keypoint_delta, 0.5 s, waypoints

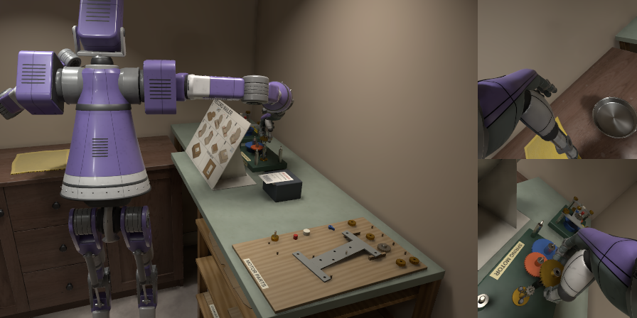R 148 599 1662, 1 100 1, -36 -1 93, 49, tips 15 13 124, 24 78 125, 6 77 125, -10 42 56. L -678 480 1729, 0 100 0, 15 0 -99, 96, tips 15 12 123, 21 -106 124, 4 -106 125, -13 -107 122. Base. Camera 725, 2 39 92, 100 -4 0

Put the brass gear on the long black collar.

R500513500495499514505499486t501518497i499490498m500491498r500500500 L500500500 B500500500
